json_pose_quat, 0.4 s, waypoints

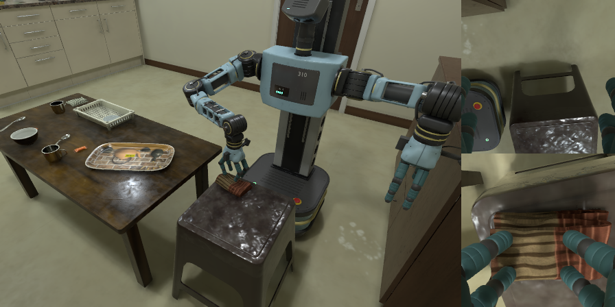R 424 -83 30, 0 0 -100, 15 99 0, 42, tips 19 -29 131, 19 29 131, -19 29 131, -19 -29 131. L 490 446 277, 0 0 -100, 100 -9 0, 112, tips 19 66 131, 19 -66 131, -19 -66 131, -19 66 131. Camera 1128 350 705, -69 -44 -57, -54 84 1
{"right": {"position": [0.424, -0.083, 0.030], "rotation": [0.000, -0.074, -0.997, 0.002], "gripper": 0.042, "thumb": [0.019, -0.029, 0.131], "index": [0.019, 0.029, 0.131], "middle": [-0.019, 0.029, 0.131], "ring": [-0.019, -0.029, 0.131]}, "left": {"position": [0.490, 0.446, 0.277], "rotation": [0.001, 0.737, 0.676, 0.001], "gripper": 0.112, "thumb": [0.019, 0.066, 0.131], "index": [0.019, -0.066, 0.131], "middle": [-0.019, -0.066, 0.131], "ring": [-0.019, 0.066, 0.131]}}

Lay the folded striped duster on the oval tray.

{"right": {"position": [0.434, -0.085, -0.003], "rotation": [-0.003, -0.074, -0.997, 0.001]}, "left": {"position": [0.489, 0.446, 0.277]}}
